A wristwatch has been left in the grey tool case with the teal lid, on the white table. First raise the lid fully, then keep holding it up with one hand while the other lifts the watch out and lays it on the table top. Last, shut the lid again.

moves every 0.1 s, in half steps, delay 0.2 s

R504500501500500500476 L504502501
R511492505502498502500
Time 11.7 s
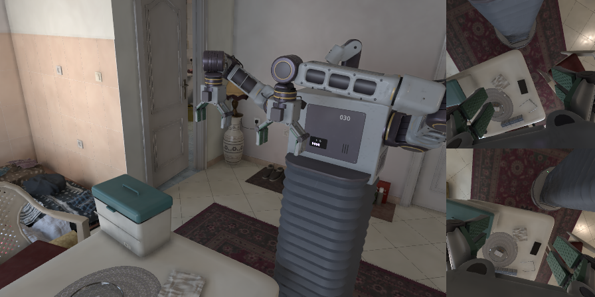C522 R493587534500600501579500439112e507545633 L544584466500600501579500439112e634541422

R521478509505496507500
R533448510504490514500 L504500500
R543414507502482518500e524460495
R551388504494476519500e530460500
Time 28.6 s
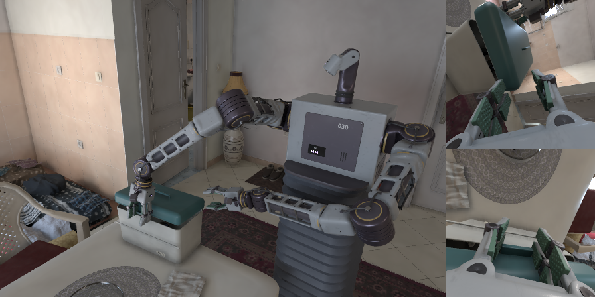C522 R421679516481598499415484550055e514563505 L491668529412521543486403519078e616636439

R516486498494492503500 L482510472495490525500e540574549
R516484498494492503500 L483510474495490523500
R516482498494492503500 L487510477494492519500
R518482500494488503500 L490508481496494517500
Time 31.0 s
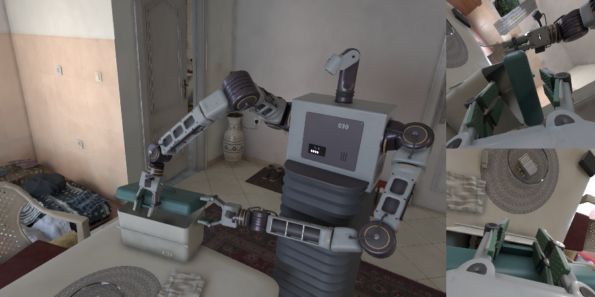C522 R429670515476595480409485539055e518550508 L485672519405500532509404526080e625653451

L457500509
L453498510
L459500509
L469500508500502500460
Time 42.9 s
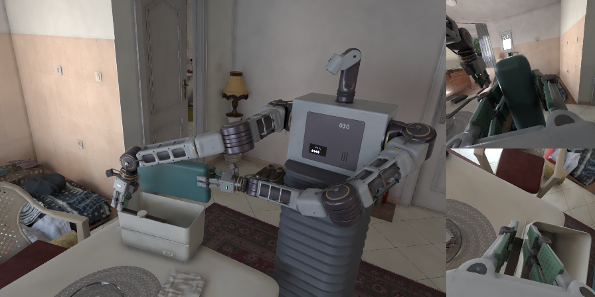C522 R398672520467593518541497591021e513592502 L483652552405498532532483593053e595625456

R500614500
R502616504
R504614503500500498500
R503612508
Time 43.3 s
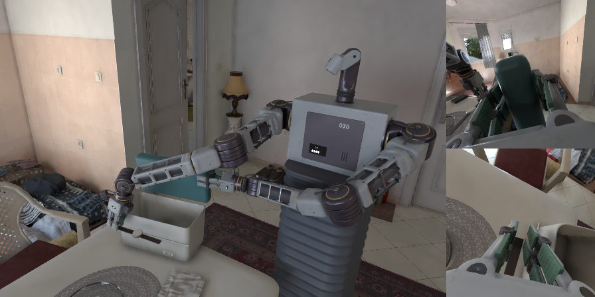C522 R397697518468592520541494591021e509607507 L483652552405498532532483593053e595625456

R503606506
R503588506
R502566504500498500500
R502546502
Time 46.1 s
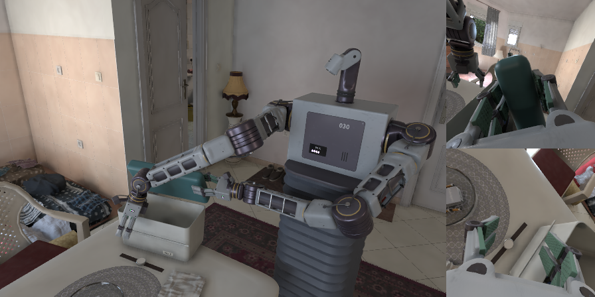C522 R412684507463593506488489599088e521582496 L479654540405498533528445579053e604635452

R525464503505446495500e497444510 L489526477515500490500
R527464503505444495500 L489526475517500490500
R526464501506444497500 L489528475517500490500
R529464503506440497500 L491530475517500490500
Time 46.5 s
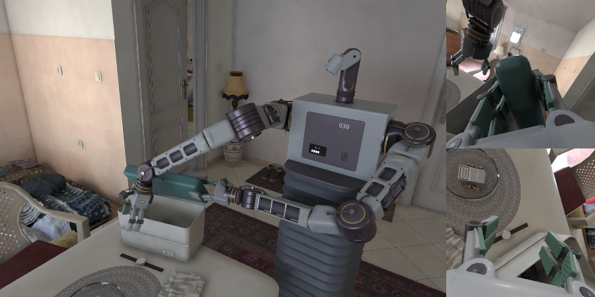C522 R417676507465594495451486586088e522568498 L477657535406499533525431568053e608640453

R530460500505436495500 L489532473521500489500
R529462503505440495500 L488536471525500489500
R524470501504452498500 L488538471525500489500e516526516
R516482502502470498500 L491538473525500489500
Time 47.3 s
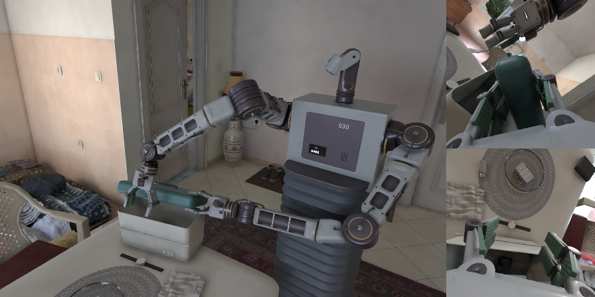C522 R425665508476595481409485539088e522556502 L473668525406499534513406533053e617654461

hold
hold
hold
hold
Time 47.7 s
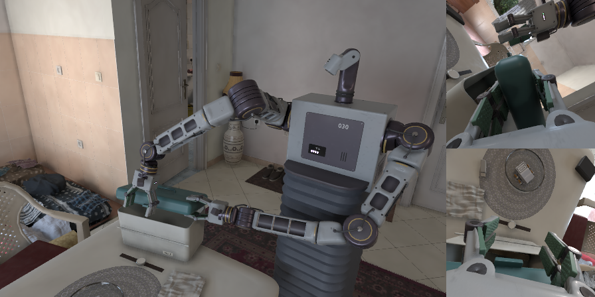C522 R425665508477595481409485540088e522556502 L472671523406499534510404525054e617654461

hold
R506500499
hold
hold
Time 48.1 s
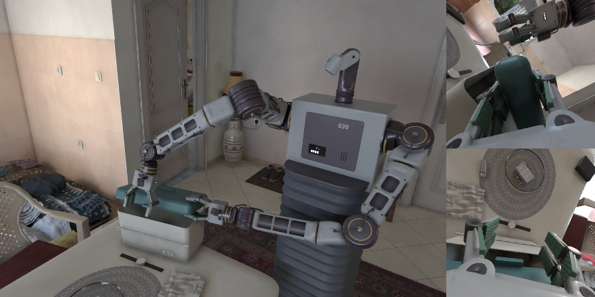C522 R425665508477595481409485540088e522556502 L472671523406500534509404525053e617654461

hold
R509506509
R514514516
R519520522
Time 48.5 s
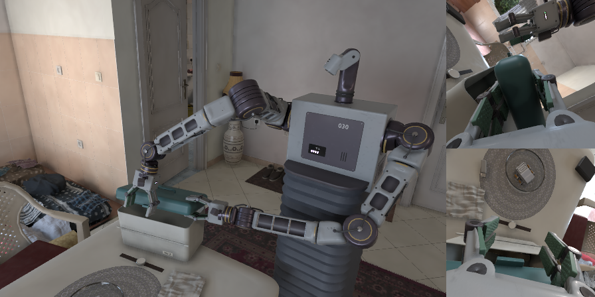C522 R426665508477595481409485540088e523555502 L472671523406500534509403525054e617654462

R519522524500498500500
R517520524
R515516520
R512510513
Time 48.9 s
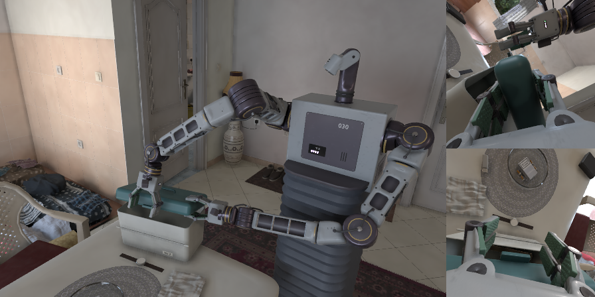C522 R429669513477595481409486539088e522555503 L472671523406500533508403524053e617654462

L503508496
hold
R502500500502500500460 L503508496494500503526
R502500500502500500460
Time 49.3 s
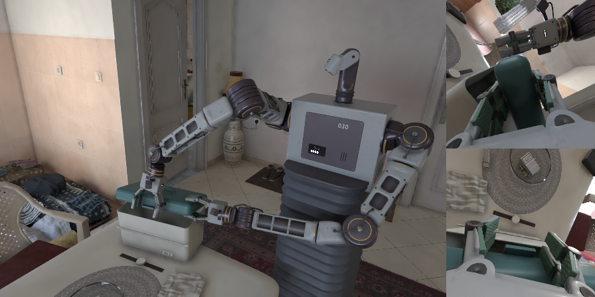C522 R430670515477595481409485539088e521555503 L472671523406500533508403524053e617654462

R502500500500500500460
R504500500498500500460
R508502499498500500460
R510504501500500500490
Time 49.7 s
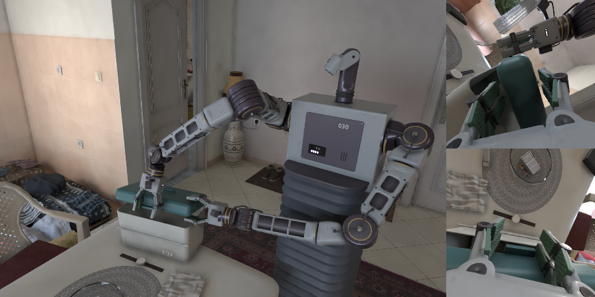C522 R429670514476595482409485539055e521555503 L472672522406500533509404526079e616653461

R510504501500500498490
R510502501500500498490
hold
hold
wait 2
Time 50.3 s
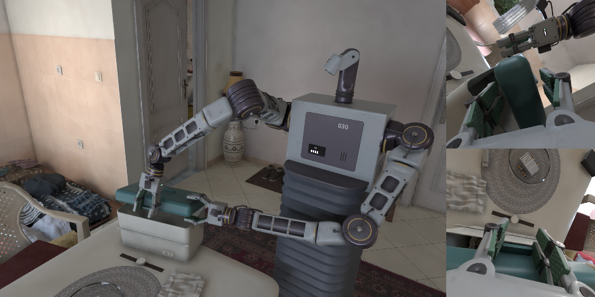C522 R429670514476595481409485538055e521555503 L472672522406500533509404527079e617653461

L519500494
L539500487
L564500480
R510504501 L583496474
R508510499504502498500 L597496468
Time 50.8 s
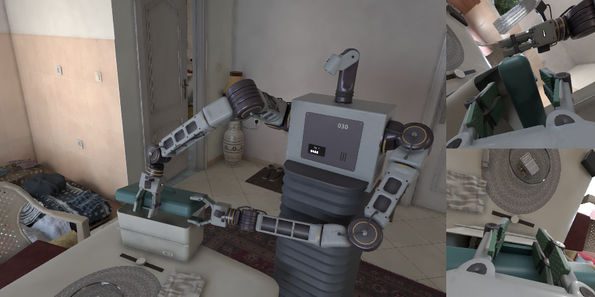C522 R429670514476595481409485538055e522555503 L481672519406501533509404527080e624657458

R508518497508502497500 L601496467
R507530495513502494500 L599496468
R507538493517502494500 L591498471
R505542493519502492500 L572498479
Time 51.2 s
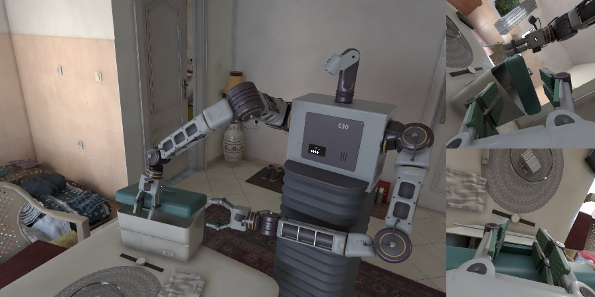C522 R429673514478597487408485537055e522559501 L499672513406501533509404527080e642657446

R507540495517502494500 L549498486
R508534497513502494500 L526498495
R508526499510502497500 L510500499
R508520499508502497500
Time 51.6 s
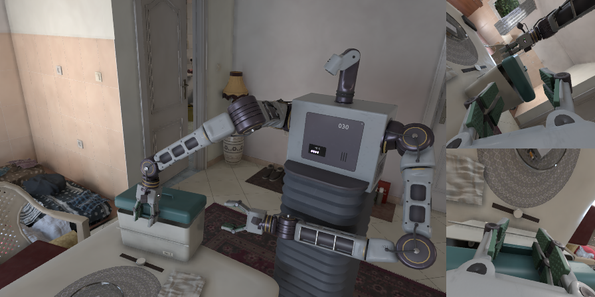C522 R428680512483599500408484535055e522569498 L510672509406500533509404527080e652657443

R508520499508502497500
R508526499510502497500
R508534499510500497500
R508536499508500497500
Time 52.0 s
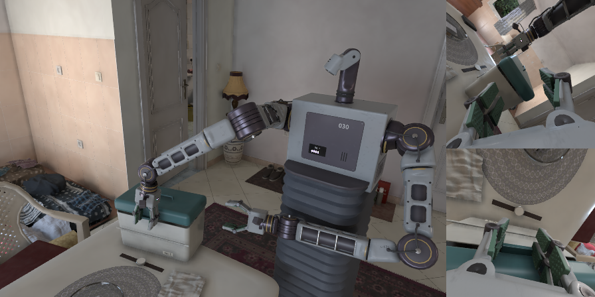C522 R428683512486599507407484535055e522574497 L510671509406500533509404527080e652658443

R508530499506500497500
R508530499
hold
hold
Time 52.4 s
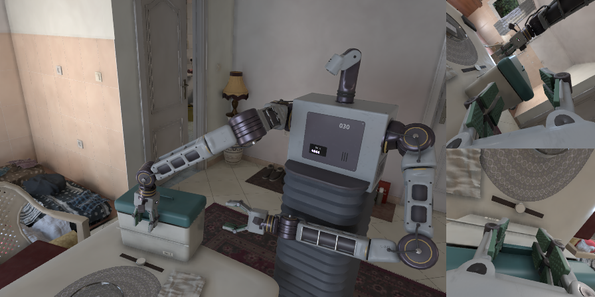C522 R428684512487598512407484534055e522578496 L510671509406500533509404527080e652658443

hold
hold
L498504498
L496506497
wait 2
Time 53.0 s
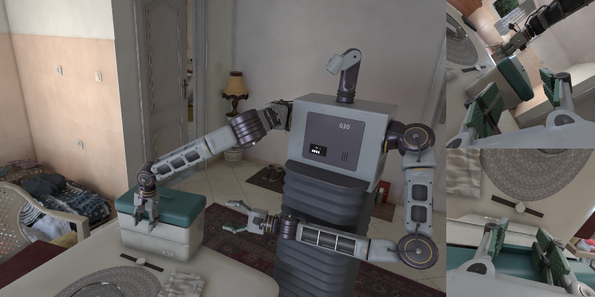C522 R428684512487598512407484534055e522578496 L510672509406500533509404527080e652658444

hold
R508516499490500501500
R506506501486500504500e495472507
R497504504488502501500 Le493490491
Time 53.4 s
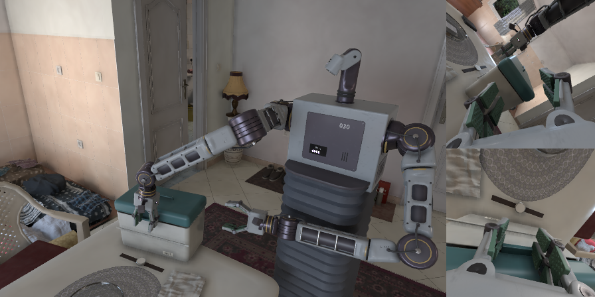C522 R428684512486599509407483534055e523577496 L509672509406500533509404527080e652658444

R483504510494506499500
R462504519496510499500
R447504529496510499500
R442504533496508499500
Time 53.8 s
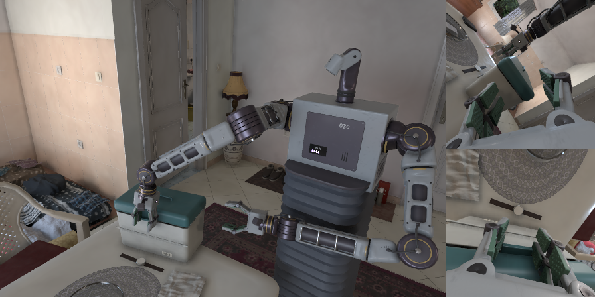C522 R424684513485599507409483539055e519576498 L510672508406500533509404527080e652657443

R438504536498506498500
R438504536498504498500
R439504532498504500500
R441504531500502500500
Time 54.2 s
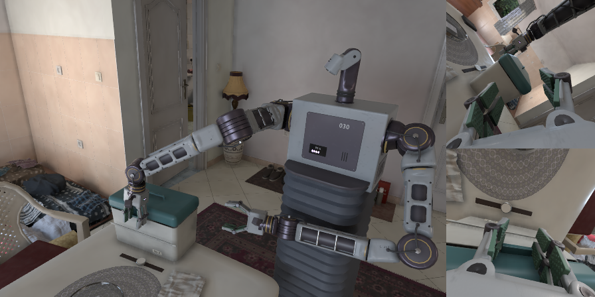C522 R412684519486599507413485546055e510580504 L509672509406500533509404527080e652657443

R441504531500502500500
R438504534500504500500
R439504532498504502500
R440504534498504502500
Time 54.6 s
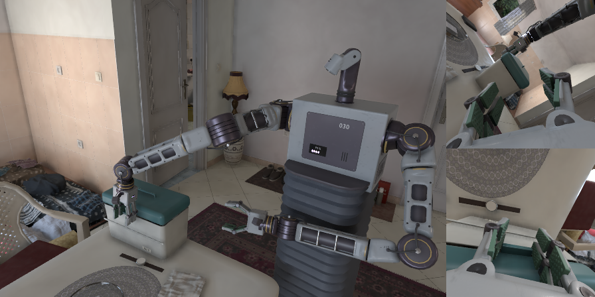C522 R402684523487599508415485551055e501586512 L509672509406500533509404527080e652657443

R442504533498502502500
R453504528500500502500
R465504523500500502500
R480504515
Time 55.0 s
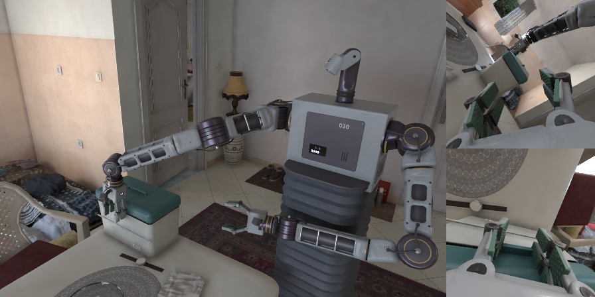C522 R391684528488599508418485556055e492592521 L509672509406500533509404527080e652657443

hold
hold
R502500500500500500500
hold
R502500502
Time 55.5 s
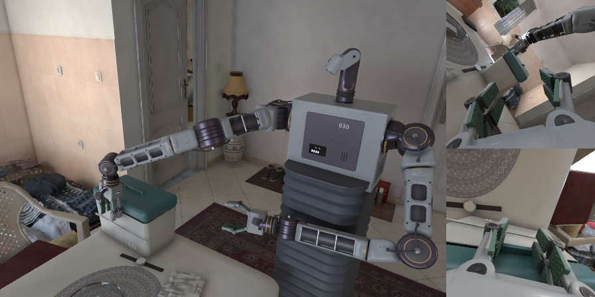C522 R388684529488599509419485557055e490593524 L509672509406500533509404527080e652657443

hold
R504498500
hold
hold
hold
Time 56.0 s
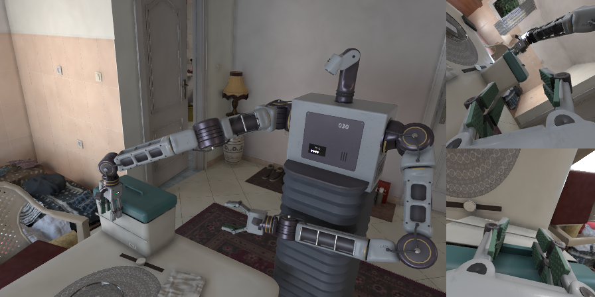C522 R388684529488599509419485557055e491593524 L509672509406500533509404527080e652657443

R504498500500500500530
hold
hold
hold
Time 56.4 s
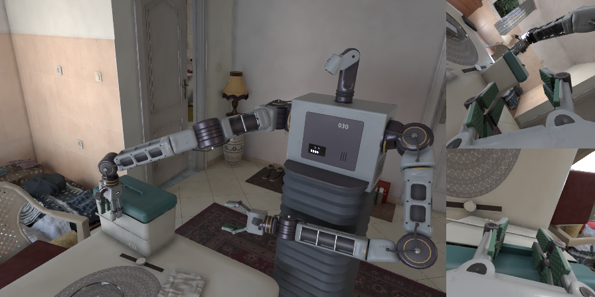C522 R388684529488599509419486557077e491593524 L509672509406500533509404527080e652657443

hold
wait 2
R500492502500496502500
R494480501
R492462497
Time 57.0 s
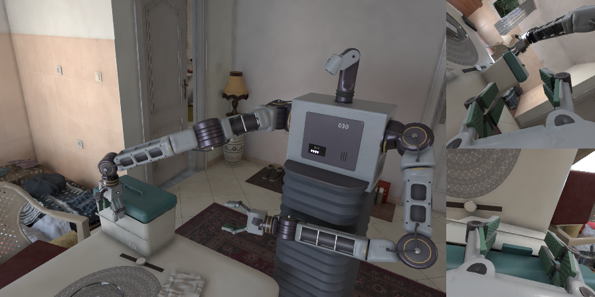C522 R388684529488599509419485557085e491592524 L509672509406500533509404527080e652657443

R493446493502498500500
R497430490
R501416492
R502408498
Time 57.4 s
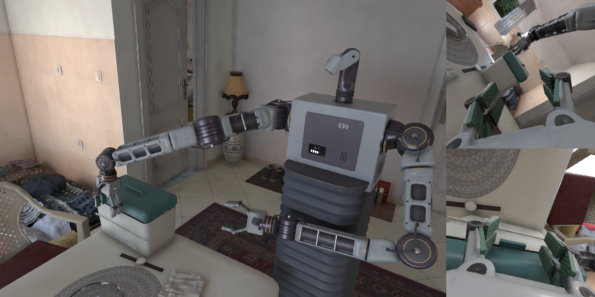C522 R386673528488599509418484554085e491588523 L509672509406500533509404527080e652657443

R502406500
R502422500
R502444500
R504470500
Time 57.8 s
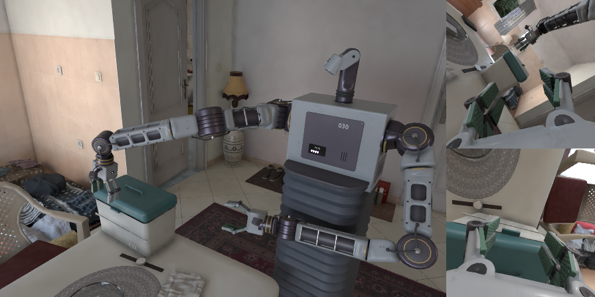C522 R386654527487599509418484554085e492578522 L509672509406500533509404527080e652657443

R504488500
hold
hold
hold
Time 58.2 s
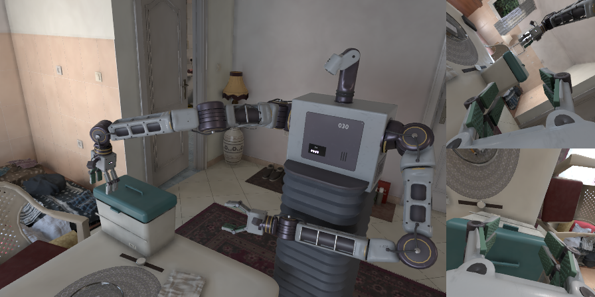C522 R386650527488599509418485554085e493576522 L509672509406500533509404527080e652657443

hold
hold
hold
hold
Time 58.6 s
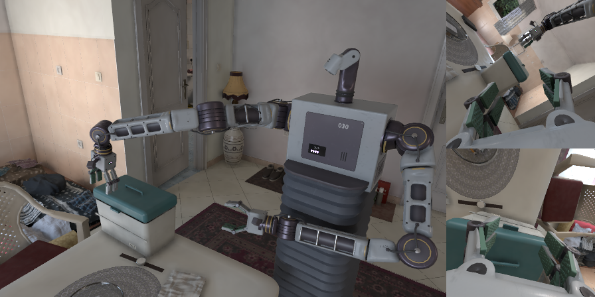C522 R386650527488599509418485554085e493576522 L509672509406500533509404527080e652657443

hold
hold
hold
hold
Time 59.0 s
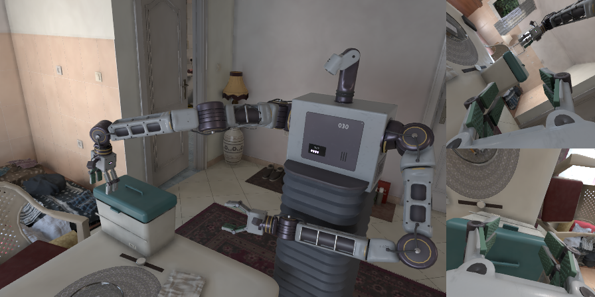C522 R386650527488599509418485554085e493576522 L509672509406500533509404527080e652657443

done
